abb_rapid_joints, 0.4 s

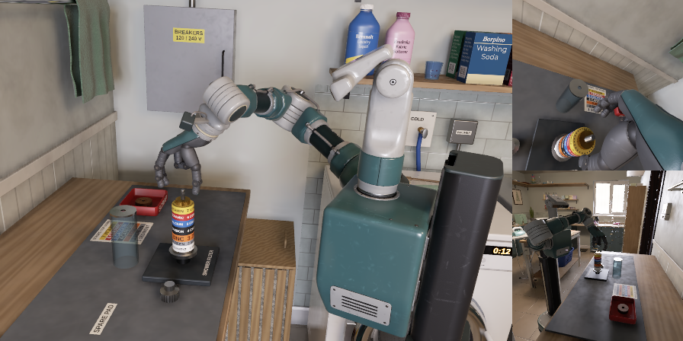R joints 113 26 -79 113 81 -100 87, 462 30 213, -1 1 -100, 100 -2 -1, 71, tips 15 4 124, 24 90 126, 6 90 126, -10 40 66, -21 39 59. Torso joints 593. Base. Camera -74 754 580, 41 -84 -34, -89 -45 5
MoveAbsJ [113.4,26.0,-78.8,113.0,80.9,-99.6,86.5], vmax, fine, tool0;
g_MoveTo 70.9;
Set_thumb [15.3,4.0,124.1];
Set_index [23.7,89.8,125.6];
Set_middle [6.2,89.8,125.6];
Set_ring [-9.7,40.2,65.8];
Set_little [-21.3,39.3,59.4];
Set_torso [592.8];
Set_base [0.0,0.0,0.0];

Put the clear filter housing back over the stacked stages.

MoveAbsJ [109.1,22.9,-78.7,99.9,76.8,-89.9,65.5], vmax, fine, tool0;
g_MoveTo 71.0;
Set_index [23.6,89.8,125.7];
Set_middle [5.8,90.3,124.9];
Set_ring [-9.8,40.4,65.4];
Set_little [-20.7,38.8,59.8];
Set_base [0.1,0.1,0.0];
